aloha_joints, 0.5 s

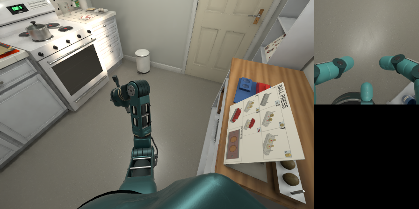R joints 40 35 112 47 -105 119, 527 -259 179, 41 -23 -88, -72 -68 -16, 42, tips 0 -29 152, 26 15 152, -25 14 152. Torso joints 575. Base. Head -45 49. Camera 85 -55 688, 47 -47 -75, -70 -71 0
[0.702, 0.610, 1.958, 0.812, -1.828, 2.070, 0.28, 0.000, -0.029, 0.152, 0.026, 0.015, 0.152, -0.025, 0.014, 0.152, 0.575, 0.000, 0.000, 0.000, -0.782, 0.849]

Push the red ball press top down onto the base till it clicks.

[0.705, 0.612, 1.952, 0.813, -1.827, 2.068, 0.29, 0.000, -0.029, 0.152, 0.026, 0.015, 0.152, -0.026, 0.015, 0.152, 0.575, 0.120, -0.016, -0.272, -0.780, 0.850]
